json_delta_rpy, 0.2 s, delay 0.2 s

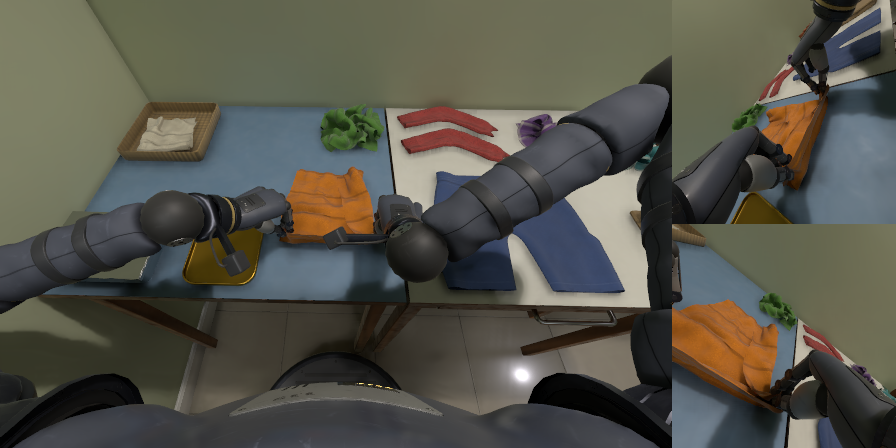R 409 -95 42, 17 -1 -98, 98 -9 17, 0, tips 17 39 126, 26 49 125, 9 51 127, -10 43 56, -22 42 51. L 409 106 41, 13 -13 -98, -69 70 -18, 0, tips 16 -44 125, 26 -52 126, 4 -49 126, -10 -43 56, -22 -42 51. Base. Head 0 57. Camera 120 0 515, 54 0 -84, 0 -100 0

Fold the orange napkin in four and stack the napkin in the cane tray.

{"left": {"grip": 0.17, "thumb": {"thumb_x": -0.7, "thumb_y": 25.8, "thumb_z": 3.0}, "index": {"index_x": 0.9, "index_y": -23.1, "index_z": 1.3}, "middle": {"middle_x": 0.4, "middle_y": -19.4, "middle_z": 3.0}, "ring": {"ring_x": 0.0, "ring_y": 2.2, "ring_z": 5.4}, "little": {"little_x": 0.9, "little_y": 1.2, "little_z": 4.2}}}
